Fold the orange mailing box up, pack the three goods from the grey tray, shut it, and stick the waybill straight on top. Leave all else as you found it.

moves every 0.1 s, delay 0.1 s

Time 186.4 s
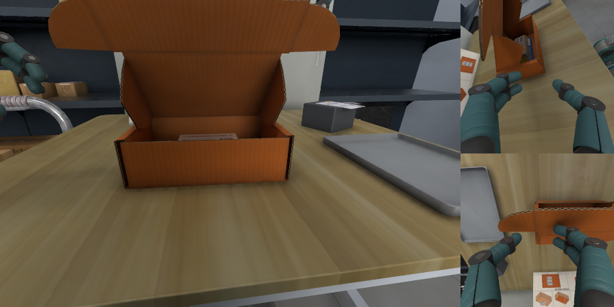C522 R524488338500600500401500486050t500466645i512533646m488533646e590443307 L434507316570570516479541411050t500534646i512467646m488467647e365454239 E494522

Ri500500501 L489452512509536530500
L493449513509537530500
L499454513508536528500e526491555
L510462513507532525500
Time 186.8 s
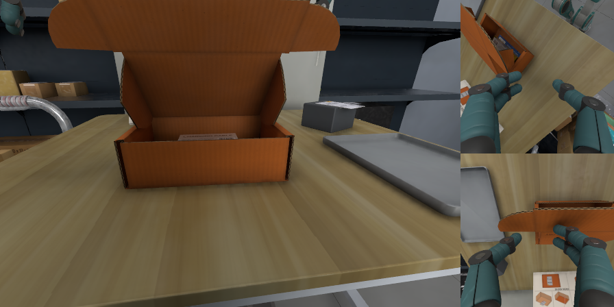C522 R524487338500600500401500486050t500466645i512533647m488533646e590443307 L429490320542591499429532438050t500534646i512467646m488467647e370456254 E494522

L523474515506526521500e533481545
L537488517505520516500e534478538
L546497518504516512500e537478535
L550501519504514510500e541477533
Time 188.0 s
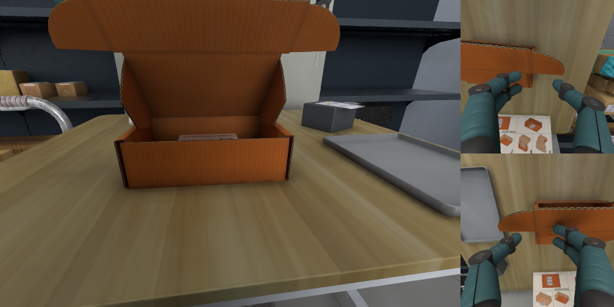C522 R524488338500600500401500486050t500466645i512533647m488533646e590443307 L457485332500600500401500486050t500534646i512467646m488467647e401441286 E494522

R511500498500504500500 L508512492500504500500
R509511488 L508520484
R505524477500501500500 L505526477
R503533473 L502534474
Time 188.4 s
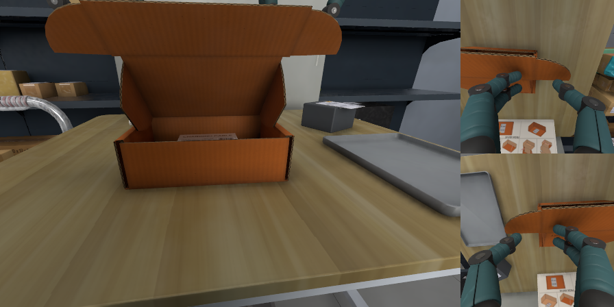C522 R528492333500600500401500490050t500466645i512533647m488533646e595445305 L460493325500600500401500490050t500534646i512467646m488467647e398444286 E494522

R503538474500500501500 L502538475500500499500
R503543478499500505500 L501542478500501495500
R503546481499500510500 L500546482501501491500
R503548486498500513500 L499549487501500487500
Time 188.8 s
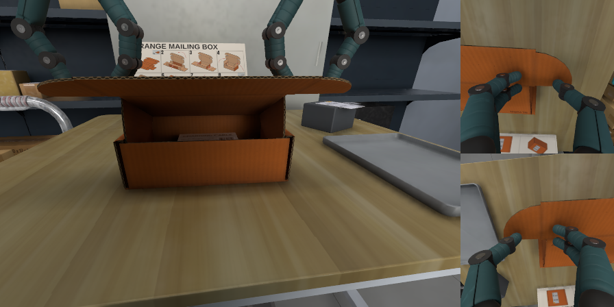C522 R529507324495600500401495490050t500466645i512533647m488533646e601450303 L461508317505600501401505490050t500534646i512467646m488467647e393450284 E494522

R503548490498499517500i500501500 L499549490502500483500e471525478
R502538495501499525500e539518471 L499539494506501476500
R502526497504499532500 L499527497510502469500
R501515499506498535500 L499517499512503467500
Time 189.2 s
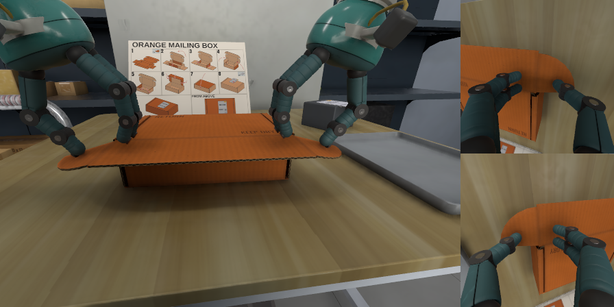C522 R529526320459591500409460489050t500466645i512533647m488533646e620461290 L462526313540591508409540494050t500534646i512467646m488467647e376462268 E494522

R499513500506496533500 L501513501512503468500
R498511503504497529500 L502510502509503473500
R498509504502497524500 L502509503506503479500
R498509503501497521500 L503509503505503481500t500501500
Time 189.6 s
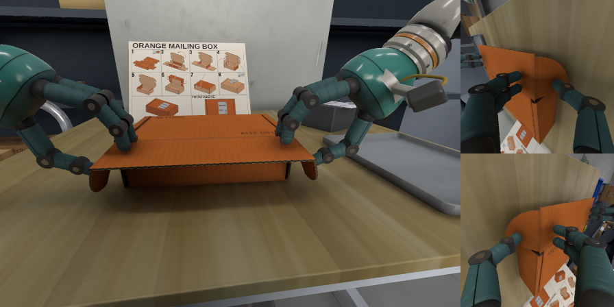C522 R528530320425566502434427482050t500466645i512533647m488533646e629467278 L463530313572568517431572504050t500534646i512467646m488467647e369469255 E494522

R497509502501497519500 L503508502504503483500
R497506501501498512500 L501505501503502490500
L501502501502501496500
R499499500500500501500
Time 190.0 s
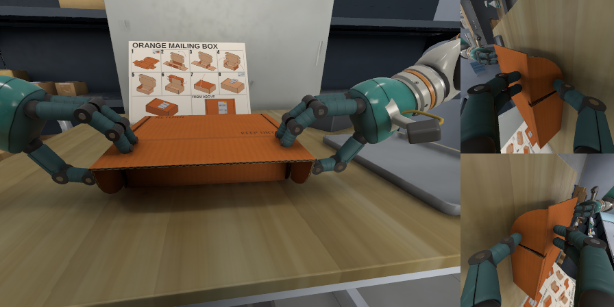C522 R527532321415552501449416480051t500466645i512533647m488533646e630474276 L463532314581555518443582509051t500535646i512466646m488467647e368475252 E494522

Rt500501500
Li500501500
hold
Li500502500
Lt500499500
hold
R498499500500500497500 L501500499500499500500
R497498500501500495500t500502500
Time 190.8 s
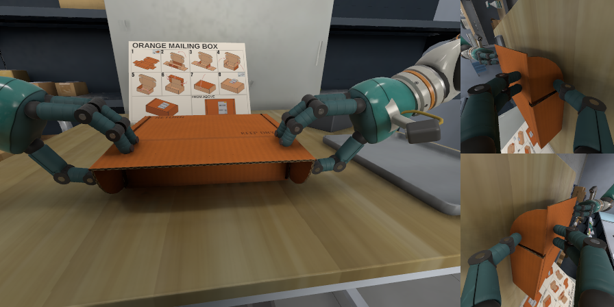C522 R527532321414552501449416480051t500465645i512533647m488533646e630475276 L463532314582555518443582509051t500535646i512467646m488467647e368475252 E494522

R498499501505500496500 L500501499504499501500
R500502501509500499500 L500503500509500501500
R500503501511500501500 L500504500511500501500
R500504501511500502500 L501504501511500501500
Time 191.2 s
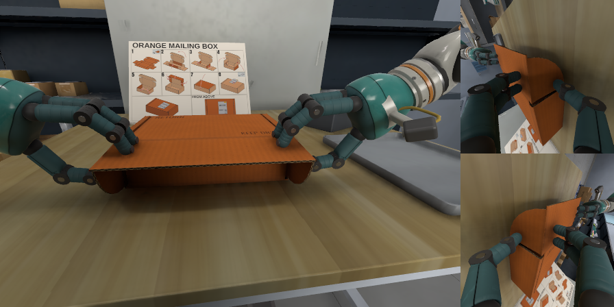C522 R526532321417556504445420475050t500466645i512533647m488533646e630472277 L463532314581554522443581513051t500534646i512466647m488467647e367475251 E494522

R499503501508499504500i500499500 L501504501508501499500
R499503502504498506500 L501504501505502496500i500504501
R498504502501497507500 L502505502503503494500
R498504502500497507500i500497500 L502505502502503493500
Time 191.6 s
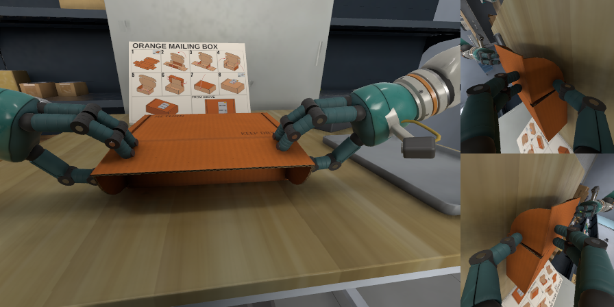C522 R526533322414550509450421465050t500467645i512535647m488533646e631476275 L463533314583549527445580523051t500534645i512465647m488467647e366478248 E494522

R498503501500498506500t500500501i500497500 L502504501502503493500i500506500
R497503500500498505500t500499501i500496500 L503503501501502494500
R497501500500500501500 L503502501500500500500i500508499
R497500499500502496500t500498501i500495499 L503501500500498506500
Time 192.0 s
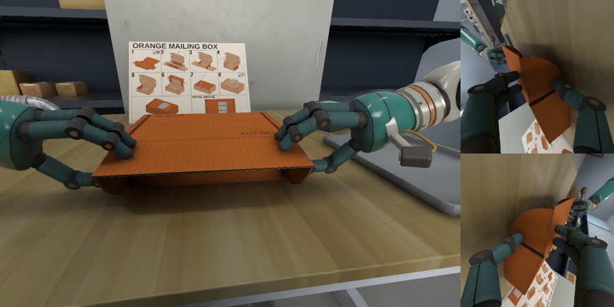C522 R526533322410543507458417463050t500467645i512535647m488533646e632481273 L463533315587541526452584527051t500534645i512464648m488467647e367484246 E494522

R498499499501503492500i500495499 L502500500500497508500i500509498
R500499499500503490500i500495499 L500500500498496509500
R501500498495503488500t500499500 L499501498492496512500i500509499
R502501497490504486500 L498501497487495515500
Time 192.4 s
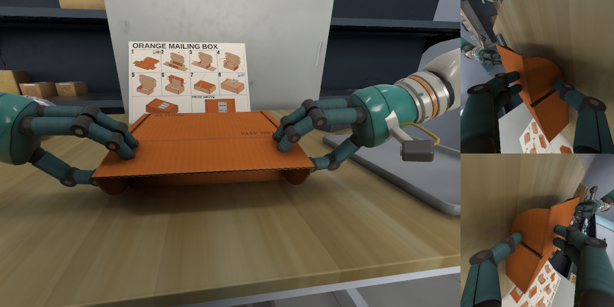C522 R526533322415552511448422464051t500466646i512533646m488533646e631474275 L464533314582550528443579524051t500534645i512465646m488467647e367477249 E494522

R502502499495505486500t500500499i500496500 L496503500493494515500e505479512
R502503502506505489500 L496506503504494513500
R501504503512503493500 L497506504510496511500i500508499
R501503502513502496500i500496500m500498500 L497505504511497509500i500509499m500503500
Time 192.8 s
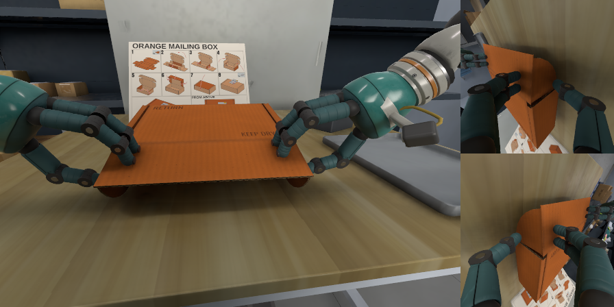C522 R527534321427567514433432471051t500465645i512533646m488534647e629465279 L463534313569566529429569515051t500534645i512466647m488465647e368468253 E494522

R501502502509501497500 L497504504508498506500
Ri500497500
Rm500498500 Lm500504500
R500501501i500498500m500498500 L498503502500499501500
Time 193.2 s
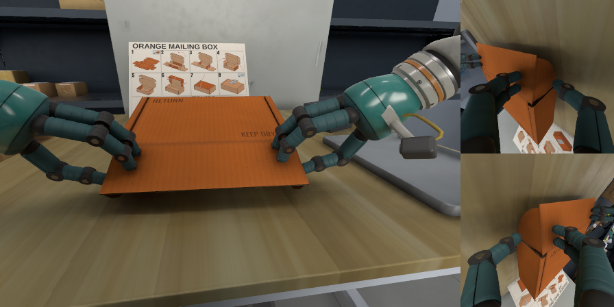C522 R527534322430567524429439464050t500465645i512532647m488534647e629464278 L463534314564567538424561521050t500534645i512467647m488465647e368468253 E494522

hold
Lm500504500
Rm500497500
Ri500499500 Lm500505499
hold
R501487503500501500500
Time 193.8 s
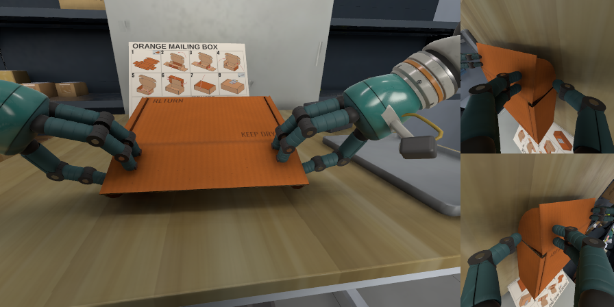C522 R527534322430567523429439464050t500465645i512532647m488534647e629464278 L463534314564567539424561521050t500534645i512468647m488466647e368468253 E494522

R503466505
R500455509i500501500m500499500 Li500507499
R493457513499500499500m500501500e495484503 Li500506499m500505500
R481467521496501492500
